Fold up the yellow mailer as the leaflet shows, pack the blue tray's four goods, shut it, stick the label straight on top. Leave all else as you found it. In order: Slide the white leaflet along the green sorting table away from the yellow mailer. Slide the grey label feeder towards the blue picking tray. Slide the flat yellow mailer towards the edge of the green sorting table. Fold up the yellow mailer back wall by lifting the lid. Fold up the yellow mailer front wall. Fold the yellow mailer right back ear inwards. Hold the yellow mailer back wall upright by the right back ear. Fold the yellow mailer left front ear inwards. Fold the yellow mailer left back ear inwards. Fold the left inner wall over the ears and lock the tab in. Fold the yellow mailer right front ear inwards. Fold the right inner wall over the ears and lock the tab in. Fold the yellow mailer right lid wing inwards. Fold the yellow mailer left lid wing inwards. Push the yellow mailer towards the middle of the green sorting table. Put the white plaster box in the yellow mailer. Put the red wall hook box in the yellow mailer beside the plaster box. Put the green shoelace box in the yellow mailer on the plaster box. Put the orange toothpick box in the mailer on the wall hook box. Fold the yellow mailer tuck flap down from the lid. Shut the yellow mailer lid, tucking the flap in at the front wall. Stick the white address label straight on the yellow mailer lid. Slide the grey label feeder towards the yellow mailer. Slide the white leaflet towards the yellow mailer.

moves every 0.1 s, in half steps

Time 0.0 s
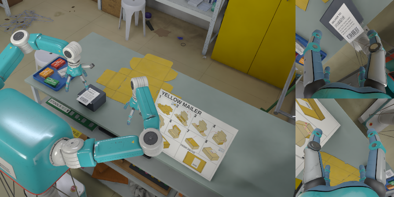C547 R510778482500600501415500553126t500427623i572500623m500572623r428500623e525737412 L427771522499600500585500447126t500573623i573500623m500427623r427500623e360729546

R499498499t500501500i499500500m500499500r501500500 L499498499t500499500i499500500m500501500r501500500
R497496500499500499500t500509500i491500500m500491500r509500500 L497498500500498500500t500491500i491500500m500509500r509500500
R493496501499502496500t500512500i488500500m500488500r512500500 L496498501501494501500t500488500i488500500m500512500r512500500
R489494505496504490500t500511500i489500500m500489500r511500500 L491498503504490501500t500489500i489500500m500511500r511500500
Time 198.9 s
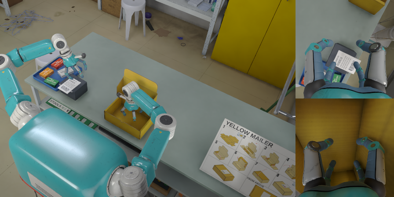C547 R505807508508599513597489522076t500456623i545500623m500545623r456500623e541748441 L427773542537593496557473422075t500544623i544500623m500456623r456500623e347736506

B504500501
B502500501
hold
B502500500
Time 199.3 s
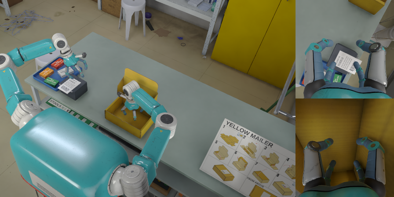C547 R506807509508599513597489523076t500456623i545500623m500545623r456500623e542748442 L427773543537593496557473423075t500544623i544500623m500456623r456500623e347736507

B503500500
B504500500
B505500500
B506500500
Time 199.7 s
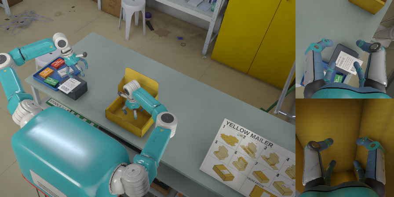C547 R506807510508599513597489523076t500456623i545500623m500545623r456500623e543748443 L428773545537593496557473423075t500544623i544500623m500456623r456500623e348736508

B508500500
B509500500
B510500500
B510500501
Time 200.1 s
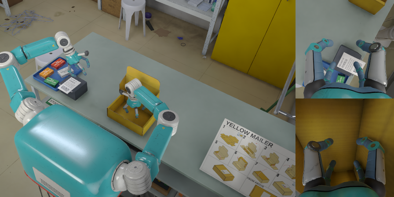C547 R508807513508599513597489523076t500456623i545500623m500545623r456500623e545748447 L430773548537593496557473423075t500544623i544500623m500456623r456500623e350736511

B510500501
B510500501
B510500500
B509500500
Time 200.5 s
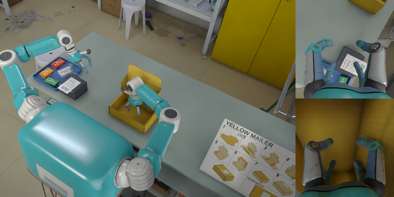C547 R510807517508599513597489523076t500456623i545500623m500545623r456500623e547748450 L432773552537593496558473423075t500544623i544500623m500456623r456500623e352736515

B508500500
B507500500
B506500500
B504500501
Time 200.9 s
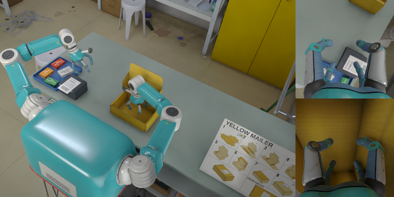C547 R512807520508599513597489523076t500456623i545500623m500545623r456500623e548748453 L433773554537593496558473423075t500544623i544500623m500456623r456500623e353736517

hold
B501500500
B502500500
B504500500
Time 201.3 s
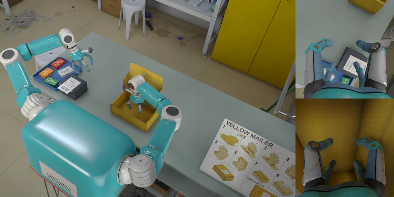C547 R512807520508599513597489523076t500456623i545500623m500545623r456500623e549748454 L433773555537593496558473423075t500544623i544500623m500456623r456500623e354736518

B506500500
B508500500
B509500500
B509500500
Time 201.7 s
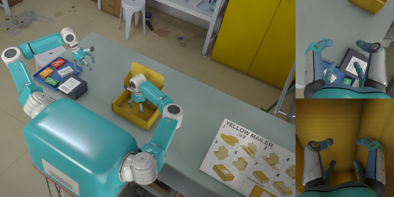C547 R514807523508599513597489523076t500456623i545500623m500545623r456500623e550748457 L435773558537593496558473423075t500544623i544500623m500456623r456500623e355736521

B509500500
B509500500
B507500500
B504500500
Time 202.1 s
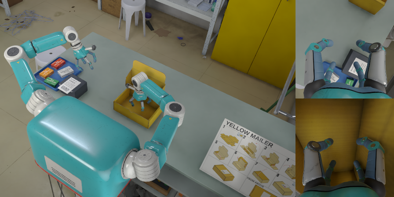C547 R516807526508599513597489523076t500456623i545500623m500545623r456500623e552748460 L437773561537593496558473423075t500544623i544500623m500456623r456500623e357736524

hold
hold
hold
hold
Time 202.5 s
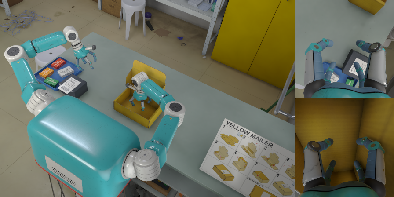C547 R516807527508599513597489523076t500456623i545500623m500545623r456500623e553748460 L437773561537593496558473423075t500544623i544500623m500456623r456500623e357736524

R490488484 L489500505503506503500t500507500i508500500m500492500r492500500
R483472469499500501500 L476504512503514506500t500513500i514500500m500487500r486500500
R489446463491500506500 L459510521504522510500t500512500i512500500m500488500r488500500
R496426459483500511500t500504500i496500500m500496500r504500500 L449514528507528516500
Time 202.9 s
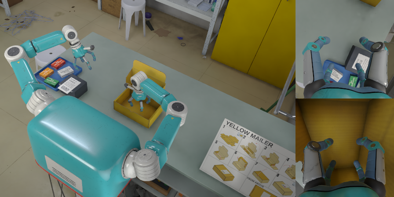C547 R514801521506599510597491523076t500456623i545500623m500545623r456500623e555746459 L432775564533594494551477417096t500555623i555500623m500446623r445500623e357736524

R502420445483500511500t500505500i495500500m500495500r505500500 L442516532508532517500
R508428428486500508500i495500500m500495500r505500500 L442516532510534516500
R522444414t500505500i495500500m500495500r505500500 L442516532510532516500
R538462410496500501500t500505500i495500500m500495500r505500500 L440516533508532517500
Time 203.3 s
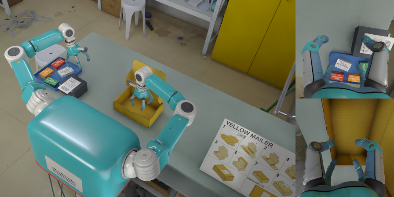C547 R515788509500600501597499524067t500460623i540500623m500541623r460500623e565739453 L421778570522597494534487407101t500558623i557500623m500443623r443500623e357737524

R561480419t500505500i495500500m500495500r505500500 L443518533508532517500
R580490430499500501500t500505500i495500500m500495500r505500500 L443516533508534517500
R589496439500500503500t500505500i495500500m500495500r505500500 L442516532508534517500
R587496449501500504500t500505500i495500500m500495500r505500500 L443520530510532516500
